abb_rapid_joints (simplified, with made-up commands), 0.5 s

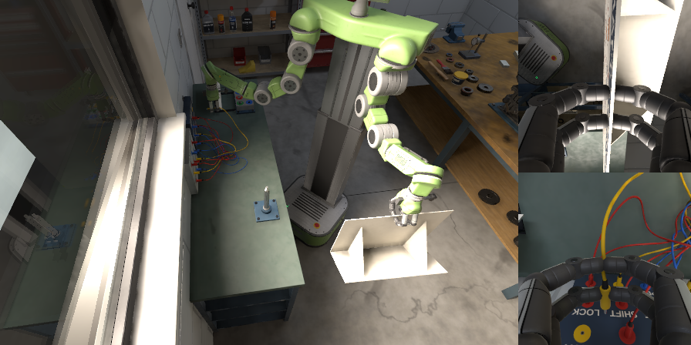R joints 65 10 31 71 124 144 4, 286 -624 195, 4 -2 -100, 58 81 0, 0, tips 18 -6 129, 18 5 129, -18 11 128, -18 -10 128. L joints 46 -19 89 45 115 154 -66, 365 491 294, 0 1 -100, 70 72 1, 0, tips 18 13 129, 18 -2 128, -18 -2 129, -18 13 129. Torso joints 822. Base. Camera 1123 441 1250, -48 -41 -78, -65 76 -1
T_ROB_R: MoveAbsJ [65.1,10.4,31.5,71.1,124.4,144.1,4.1], v10, fine, tool0;
T_ROB_R: g_MoveTo 0.0;
T_ROB_R: Set_thumb [18.4,-6.3,129.0];
T_ROB_R: Set_index [18.4,4.9,129.1];
T_ROB_R: Set_middle [-18.4,10.7,128.3];
T_ROB_R: Set_ring [-18.4,-10.1,128.4];
T_ROB_L: MoveAbsJ [46.0,-18.9,89.3,45.2,114.5,154.3,-65.8], v10, fine, tool0;
T_ROB_L: g_MoveTo 0.0;
T_ROB_L: Set_thumb [18.4,12.6,129.2];
T_ROB_L: Set_index [18.4,-1.7,128.4];
T_ROB_L: Set_middle [-18.4,-1.8,128.6];
T_ROB_L: Set_ring [-18.4,12.9,129.4];
Set_torso [821.6];
Set_base [0.0,0.0,0.0];

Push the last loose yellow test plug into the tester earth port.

T_ROB_R: MoveAbsJ [66.1,23.6,19.8,63.3,133.3,131.3,18.5], v150, fine, tool0;
T_ROB_R: Set_thumb [18.5,13.3,112.9];
T_ROB_R: Set_index [18.4,-24.4,102.2];
T_ROB_R: Set_middle [-18.4,-17.9,105.2];
T_ROB_R: Set_ring [-18.4,18.7,105.5];
T_ROB_L: MoveAbsJ [46.0,-19.1,89.4,45.5,114.6,154.2,-65.7], v10, fine, tool0;
T_ROB_L: Set_thumb [18.4,1.7,122.2];
T_ROB_L: Set_index [18.4,14.4,114.6];
T_ROB_L: Set_middle [-18.4,15.2,114.6];
T_ROB_L: Set_ring [-18.4,-5.1,116.5];
Set_base [0.1,0.1,0.0];
